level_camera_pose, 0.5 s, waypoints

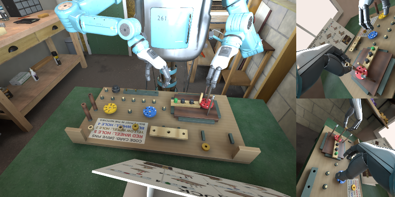R 25 357 510, 0 100 0, 84 0 -55, 63, tips 15 8 125, 24 86 125, 6 86 125. L 241 345 472, -2 100 -7, 55 7 83, 9, tips 15 -36 123, 24 -59 125, 6 -61 125. Base. Camera 1306, -2 66 75, 100 3 0
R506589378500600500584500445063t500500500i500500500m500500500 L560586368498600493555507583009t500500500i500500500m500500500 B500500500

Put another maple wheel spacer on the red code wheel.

L561589368487599500554507584000t502484494i498509497m500509496
